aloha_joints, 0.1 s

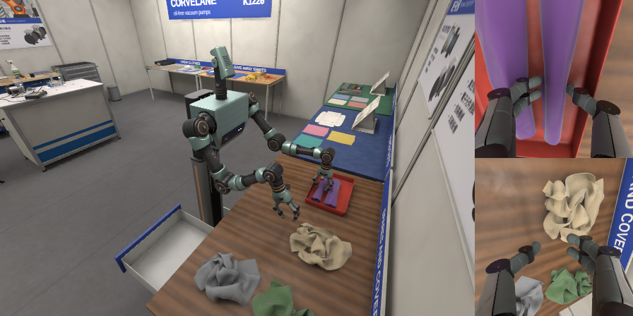R joints 21 -4 109 -4 -106 -2, 573 -217 957, 40 1 -91, 91 1 40, 40, tips 0 -29 146, 12 28 147, -12 28 146. L joints 39 -1 58 -1 -94 1, 630 234 830, 6 0 -100, -100 -1 -6, 36, tips 0 27 146, 12 -26 146, -12 -27 146. Torso joints 733. Base. Camera 754 -898 1716, -47 70 -55, 84 55 -2
[0.688, -0.009, 1.015, -0.012, -1.645, 0.012, 0.29, 0.000, 0.027, 0.146, 0.012, -0.026, 0.146, -0.012, -0.027, 0.146, 0.368, -0.078, 1.894, -0.075, -1.843, -0.031, 0.32, 0.000, -0.029, 0.146, 0.012, 0.028, 0.147, -0.012, 0.028, 0.146, 0.733, 0.000, 0.000, 0.000]

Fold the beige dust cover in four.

[0.691, -0.009, 1.034, -0.012, -1.668, 0.011, 0.29, 0.000, 0.027, 0.146, 0.012, -0.026, 0.146, -0.012, -0.027, 0.146, 0.368, -0.078, 1.894, -0.075, -1.843, -0.031, 0.31, 0.000, -0.029, 0.145, 0.012, 0.028, 0.147, -0.012, 0.028, 0.146, 0.733, 0.000, 0.000, 0.000]
